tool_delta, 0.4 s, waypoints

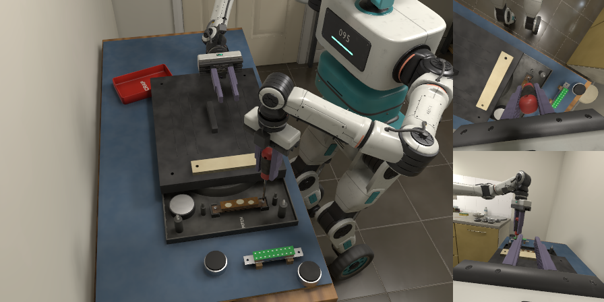R 11 794 930, 17 5 -98, -99 0 -17, 32. L 107 849 710, 0 100 0, 74 0 -67, 32. Base. Camera 1020, 1 74 67, 100 -1 0

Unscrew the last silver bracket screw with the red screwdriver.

R500500500500500500500 L500500508500500489486 B500500500
